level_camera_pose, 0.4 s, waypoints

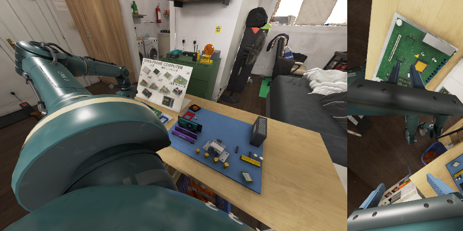R 397 202 -148, 0 100 1, -54 -1 84, 110. L -253 415 574, 5 100 -4, 43 1 90, 26. Base. Head 57 40. Camera 497, 0 64 77, 100 0 0
R599550213500600501446499584110 L437604394505600496543501590026 B500500500 E500500

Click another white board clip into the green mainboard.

L476605391514599494536501593026
